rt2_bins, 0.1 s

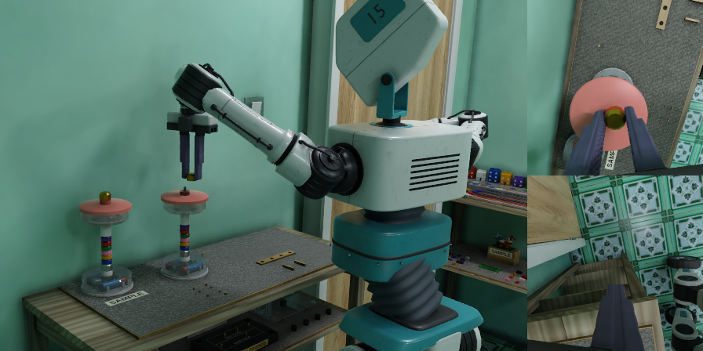R 420 -319 107, 0 0 -100, -98 18 0, 0. L 490 297 284, 0 0 -100, -87 -50 0, 27. Base. Camera -855 1059 621, 78 -58 -21, -59 -81 3

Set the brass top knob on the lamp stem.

0 128 128 128 128 128 128 254 128 130 128 128 128 128 255 128 128 128
